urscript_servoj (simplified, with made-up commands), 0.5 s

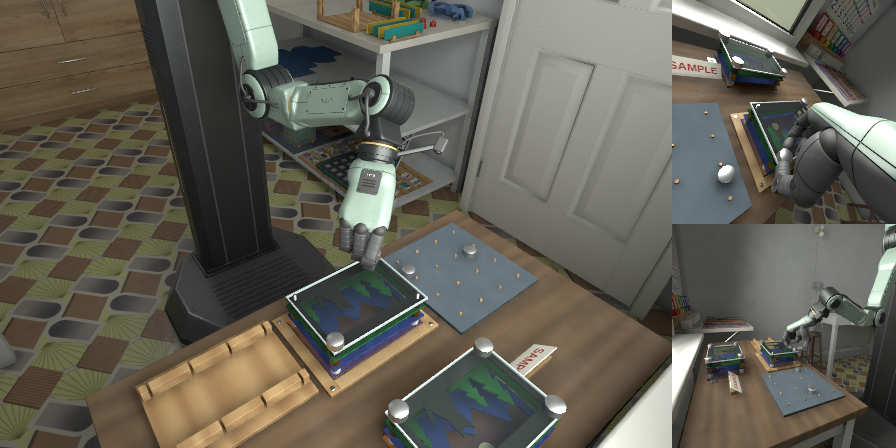R joints -9 13 97 -32 -90 56, 624 -11 790, 0 0 -100, 61 -79 0, 9, tips 21 36 129, 24 75 131, 8 54 84, -13 51 75. Torso joints 614. Base. Camera 1058 -388 1304, -65 45 -61, 57 83 1
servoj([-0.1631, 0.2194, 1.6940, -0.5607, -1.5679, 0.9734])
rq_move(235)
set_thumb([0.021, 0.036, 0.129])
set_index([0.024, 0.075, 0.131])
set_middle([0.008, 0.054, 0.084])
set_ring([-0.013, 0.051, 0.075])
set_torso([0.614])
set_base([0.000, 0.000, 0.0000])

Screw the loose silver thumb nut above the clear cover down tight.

servoj([-0.1630, 0.2215, 1.6917, -0.5598, -1.5694, 0.9731])
rq_move(226)
set_thumb([0.013, 0.034, 0.129])
set_index([0.033, 0.077, 0.130])
set_base([0.000, 0.000, 0.0002])
